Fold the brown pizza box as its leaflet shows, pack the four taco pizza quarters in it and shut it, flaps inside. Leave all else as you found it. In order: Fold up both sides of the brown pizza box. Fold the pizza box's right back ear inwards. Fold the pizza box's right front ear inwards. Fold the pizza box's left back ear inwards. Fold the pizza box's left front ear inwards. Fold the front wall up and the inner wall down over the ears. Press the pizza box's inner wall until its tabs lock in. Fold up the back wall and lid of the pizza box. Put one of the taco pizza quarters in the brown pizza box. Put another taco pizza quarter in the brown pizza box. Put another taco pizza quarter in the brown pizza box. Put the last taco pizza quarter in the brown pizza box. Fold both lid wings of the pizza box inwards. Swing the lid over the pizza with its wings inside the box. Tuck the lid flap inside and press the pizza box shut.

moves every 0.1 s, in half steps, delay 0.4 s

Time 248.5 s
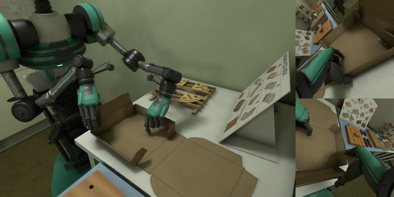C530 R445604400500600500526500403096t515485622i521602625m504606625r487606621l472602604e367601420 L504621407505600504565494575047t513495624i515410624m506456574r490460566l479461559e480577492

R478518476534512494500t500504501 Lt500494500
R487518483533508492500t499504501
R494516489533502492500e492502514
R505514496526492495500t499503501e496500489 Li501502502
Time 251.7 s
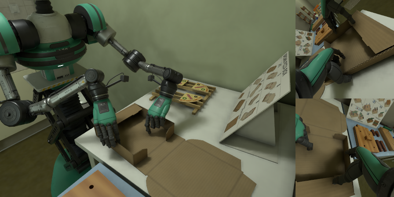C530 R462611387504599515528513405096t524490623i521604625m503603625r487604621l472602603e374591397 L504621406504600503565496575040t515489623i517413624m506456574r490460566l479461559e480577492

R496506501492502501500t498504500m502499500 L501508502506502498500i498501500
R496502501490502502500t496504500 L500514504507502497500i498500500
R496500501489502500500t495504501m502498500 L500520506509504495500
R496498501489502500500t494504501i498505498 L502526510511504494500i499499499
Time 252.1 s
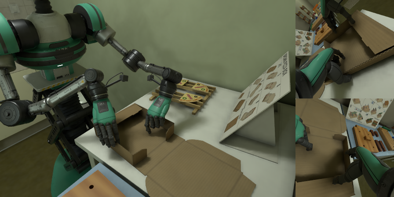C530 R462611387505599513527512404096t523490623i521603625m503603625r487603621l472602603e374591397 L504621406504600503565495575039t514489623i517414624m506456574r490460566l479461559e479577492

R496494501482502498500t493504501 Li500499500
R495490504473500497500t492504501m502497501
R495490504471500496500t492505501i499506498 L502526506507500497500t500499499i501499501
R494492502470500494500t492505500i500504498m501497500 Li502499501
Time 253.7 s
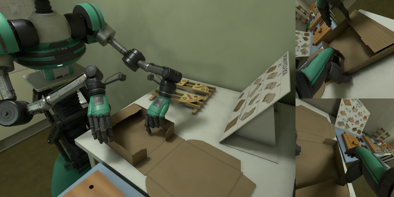C530 R458607383507599486520485403093t513494623i521603625m504602626r487603621l472602603e372591395 L504621407506600505567492574041t514490623i514412624m506456574r490460566l479461559e480576491

Li504496501
L498528507
Rt501501500
Rt502500500
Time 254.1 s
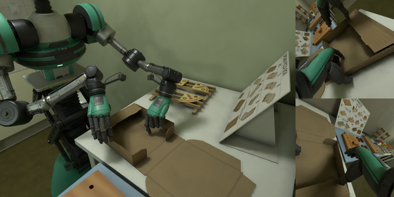C530 R458607383507599486520485403093t514495624i521603625m504602626r487603621l472602603e372591395 L504621407506600505567492574046t515495623i515412624m506456574r490460566l479461559e480576491

Li504496500
hold
Rt502500500
Rt503500500 Li503496501
hold
hold
Li503495501
Rt503501500
hold
Rt504500500
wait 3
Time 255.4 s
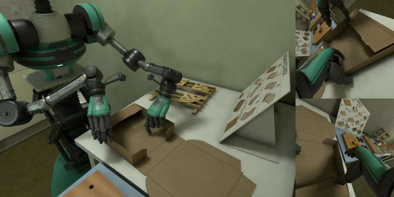C530 R458607383506599486521485403093t515495623i521603625m504602626r487603621l472602603e372591395 L504621407506600505567492574047t515495623i515411624m506456574r490460566l479461559e480576491

hold
Li503494500
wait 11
Rt501500500
hold
hold
Li502495501
hold
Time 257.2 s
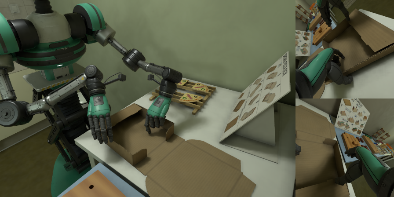C530 R458607383506599486521485403093t517495623i521603625m504602626r487603621l472602603e372591395 L504621407506600505567492574047t515495623i515411624m506456574r490460566l479461559e480576491

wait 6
Li503494501
Li503494500
hold
hold
R504516499513500506500t500502501i500499500e502498499
R505528496526500512500t500497499i500503499m500504499r500503500l500502499
R504534499528502511500t501496499
R501540502523502510500m500503500r500503500
R497544508514504508500
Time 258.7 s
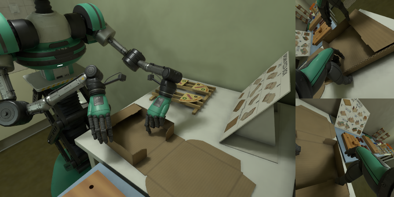C530 R458607383507599486521485403093t517495623i521603625m504602626r487603621l472602603e372591395 L504621407506600505567492574047t515495623i515411624m506456574r490460566l479461559e480576491

R494548513503506503500t504496500
R493546515
Rt506496500
Rt506495500
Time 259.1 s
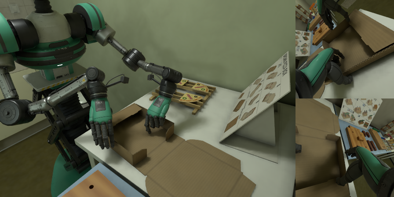C530 R459610383500600505520505402095t514495623i521606624m504606625r487607621l472604602e375590396 L504621407506600505567492574047t515495623i515411624m506456574r490460566l479461559e480576491

hold
hold
Rt507494500 Li504493501
hold
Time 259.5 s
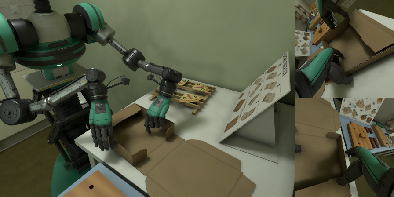C530 R459611383500599511517511402094t513497623i521606624m504606625r487607621l472604602e375590397 L504621407506600505567492574047t515495623i515411624m506456574r490460566l479461559e480576491

hold
hold
hold
Rt507493500
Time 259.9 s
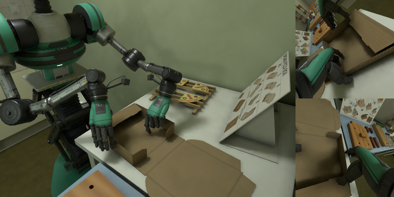C530 R459612384499599512517511402093t513498622i521606624m504606625r487607621l472604602e375590397 L504621407506600505567492574047t515495623i515411624m506456574r490460566l479461559e480576491

hold
hold
hold
Li503492500
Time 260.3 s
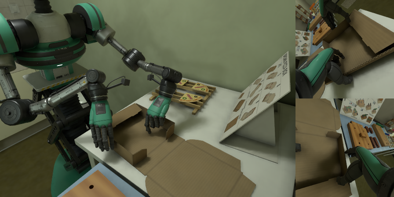C530 R458612384499599511517511402093t514498623i521606624m504606625r487607621l472604602e375591397 L504621407506600505567492574047t515495623i515411624m506456574r490460566l479461559e480576491

Rt508493500
hold
hold
hold
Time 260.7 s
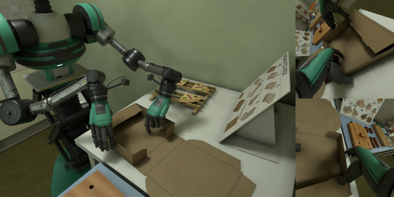C530 R458612384499599511517511402092t514498623i521606624m504606625r487607621l472604602e375591397 L504621407506600505567492574047t515495623i515411624m506456574r490460566l479461559e480576491

hold
hold
hold
Li504492500
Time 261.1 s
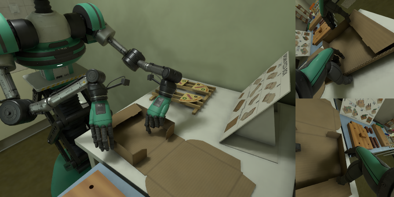C530 R458612384499599511517511402092t514499623i521606624m504606625r487607621l472604602e375591397 L504621407506600505567492574047t515495623i515411624m506456574r490460566l479461559e480576491

hold
Rt508493500
hold
hold
hold
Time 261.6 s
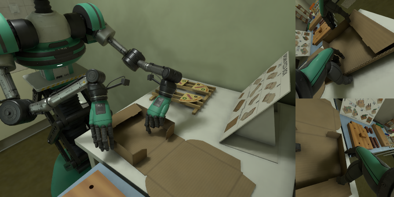C530 R458612384499599511517511402092t514499623i521606624m504606625r487607621l472604602e375591397 L504621407506600505567492574047t515495623i515411624m506456574r490460566l479461559e480576491

hold
hold
hold
hold
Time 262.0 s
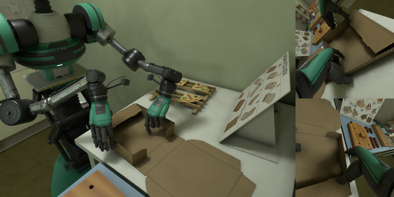C530 R458612384499599511517511402092t514499624i521606624m504606625r487607621l472604602e375591397 L504621407506600505567492574047t515495623i515411624m506456574r490460566l479461559e480576491

Rt508492499
Li503492499
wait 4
Li503493501
hold
hold
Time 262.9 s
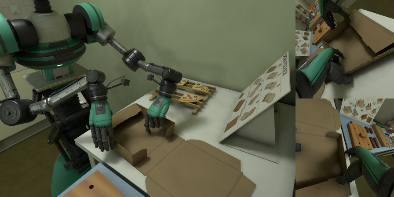C530 R458612383499599511517511402092t514498624i521606624m504606625r487607621l472604602e375591397 L504621407506600506567492574047t515495623i515410623m506456574r490460566l479461559e480576491

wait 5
Rt508493499
Li503492501
hold
hold
Rt507493500
hold
hold
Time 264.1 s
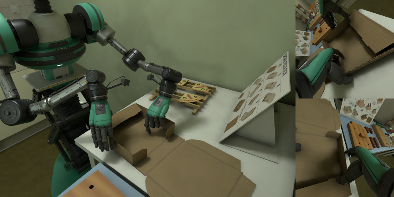C530 R458612384499599511517511402092t514499623i521606624m504606625r487607621l472604602e375591397 L504621407506600505567492574047t515495623i515411624m506456574r490460566l479461559e480576491

hold
hold
hold
hold
Li504492499
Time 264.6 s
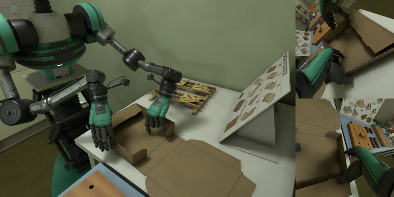C530 R458612384499599511517511402092t514499624i521606624m504606625r487607621l472604602e375591397 L504621407506600505567492574047t515495623i515411624m506456574r490460566l479461559e480576491

hold
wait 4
Li503493501
hold
hold
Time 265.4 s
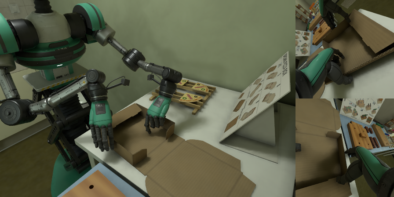C530 R458612384499599511517511402092t514499624i521606624m504606625r487607621l472604602e375591397 L504621407506600506567492574047t515495623i515411624m506456574r490460566l479461559e480576491

R500524506499496498500 L494528500
R503514501509492496500 L490528495
R502500499515490494500 L490528495
R497486497519492493500 L491528499t497500500i503489500
R488480502521494492500t500498499 L492528501i503487499
R481482507520496490500t499500500 Lt496499500i502486499
R476488511519496493500t498501500 Li502485499
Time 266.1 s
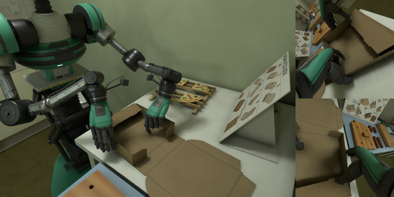C530 R459613384500598518521517404096t519494624i521606624m504606625r487607621l472604602e374591397 L504621406506600505567492574045t515496623i515415624m506456574r490460566l479461559e480576491

R476492516514494497500t497500500 Li502483499
R485498510508496499500t496500501i500499501 L494528502i502482499
Rt496498501i500498501 Lt500499500i502481499
Rt496498500i500497501 Li502480499
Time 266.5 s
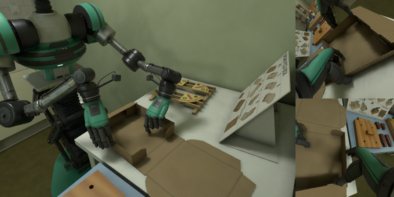C530 R456608386505594533527530408096t520491623i521607624m504606625r487607621l472604602e371592397 L503621406506600506567491574045t513496623i516416624m506456574r490460566l479461559e479576490

Lt501500499i502479498
R501502497500500500500t498500499 Li502478498
Ri501498501
Lt501500500i501477497
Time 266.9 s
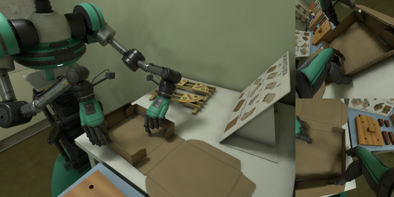C530 R453607388506593537529534411096t516489623i521607624m504606625r487607621l472604602e368594398 L503621406506600506567491574044t512495623i516416624m506456574r490460566l479461559e479576490

R501504497 Li501476497
Rt501501501 Li501476497
Rt501502501 Li501477497
Rt501503501 Lt500499500
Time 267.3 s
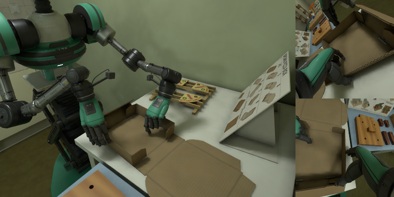C530 R453607388506593537529534410096t514488622i521606624m504606625r487607621l472604602e368594398 L504621406506600506567491574045t513496622i516415624m506456574r490460566l479461559e480576490

Rt501504501
Lt499499501i501485497
Rt501502500 Lt499500500i500488497
Li501490497
